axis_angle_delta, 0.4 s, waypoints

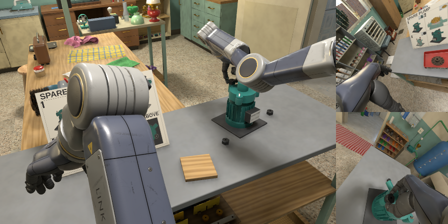R 485 -572 181, 0 0 -100, -79 -61 0, 11, tips 15 29 124, 15 66 126, 7 45 63, -10 43 56, -22 42 51. L 513 239 329, 0 0 -100, -100 -3 0, 96, tips 15 12 123, 21 -106 124, 4 -106 125, -13 -107 122, -28 -104 102. Base. Camera 224 432 667, 42 -73 -53, -88 -47 -4

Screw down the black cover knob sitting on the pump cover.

right position: 0.0 0.1 0.3; rotation: 0.01 0.00 1.00 33.7; gripper: 1.7; thumb: 0.0 -0.4 0.0; index: 0.0 0.4 0.0; middle: 0.0 0.0 0.1; ring: 0.0 -0.1 0.0; little: 0.1 0.0 0.0
left position: 0.0 0.1 0.0; rotation: -0.13 0.04 -0.99 0.2
base: 0.0 0.0 0.0
